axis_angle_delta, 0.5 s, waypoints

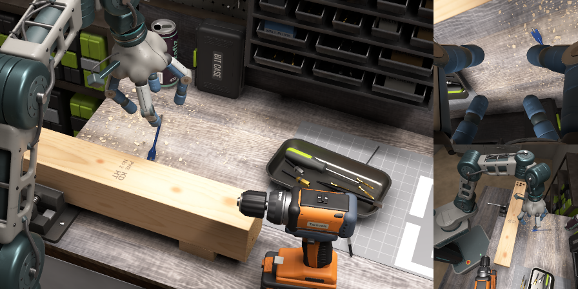R 483 -360 202, -1 -24 -97, 93 -36 8, 71, tips 0 -45 157, 45 0 157, 0 45 158, -45 0 157. Camera -509 -4 1062, 66 -33 -68, -41 -91 3

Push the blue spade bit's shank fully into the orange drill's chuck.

position: 6.8 -1.4 -9.5; rotation: 0.36 0.10 0.93 35.5; gripper: 7.1; thumb: 0.0 0.0 0.0; index: 0.0 0.0 0.0; middle: 0.0 0.0 0.0; ring: 0.0 0.0 0.0
